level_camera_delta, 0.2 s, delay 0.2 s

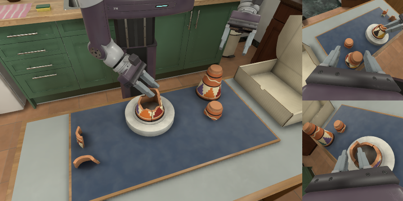R 10 432 466, 73 67 -17, -41 22 -88, 30. L 298 327 575, -33 69 -64, -89 -1 45, 70. Camera 561, 1 72 69, 100 -1 0

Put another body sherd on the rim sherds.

R449459489493514502500 L499500501500500500500
